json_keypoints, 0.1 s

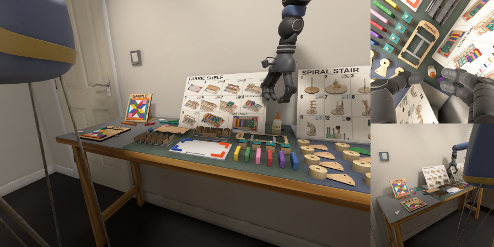R 452 -767 147, 7 8 -99, 99 13 8, 36, tips 0 -30 158, 15 28 160, -15 29 160. Camera -227 -426 254, 96 4 -26, 2 -100 -5
{"arm": {"points": [443.9, -777.5, 266.6, 424.5, -771.0, 145.1, 479.8, -763.9, 149.5], "thumb": [0.0, -30.0, 158.5], "index": [15.2, 28.3, 160.3], "middle": [-15.2, 28.7, 160.5]}}

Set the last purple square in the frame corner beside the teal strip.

{"arm": {"points": [450.4, -802.5, 259.4, 430.5, -796.0, 138.0, 486.2, -791.2, 142.1], "thumb": [0.0, -30.2, 159.0], "index": [15.2, 28.4, 160.2], "middle": [-15.2, 28.8, 160.4]}}
